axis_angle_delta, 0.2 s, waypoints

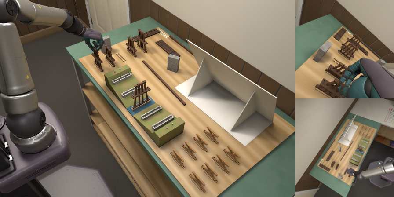R 469 336 131, 0 -1 -100, 100 0 0, 3, tips 15 39 124, 21 58 124, 4 57 122, -10 40 66, -21 39 60. Base. Camera 115 -631 861, 38 55 -74, 82 -58 0

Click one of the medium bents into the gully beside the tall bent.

position: 0.0 0.0 2.4; rotation: 0.10 -0.73 -0.67 0.1; gripper: 0.0; thumb: 0.0 1.4 -0.5; index: 0.0 -0.5 -0.2; middle: 0.0 -0.6 -0.3; ring: 0.0 0.0 0.0; little: 0.0 0.0 0.0
base: 0.0 0.0 0.0
